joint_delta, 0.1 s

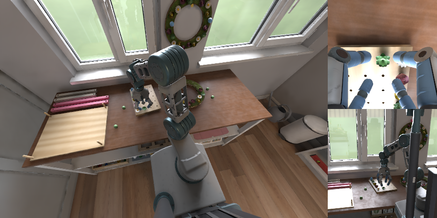R joints -10 -20 11 121 1 48 -22, 504 193 866, 1 0 -100, 62 79 0, 62, tips 0 -41 158, 40 0 157, 0 40 157, -40 0 157. Torso joints 529. Base. Camera 10 148 1490, 56 -12 -82, -21 -98 0

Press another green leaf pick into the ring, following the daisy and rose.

R500501503498495503500499t500500500i500500500m500500500r500500500 B500500500
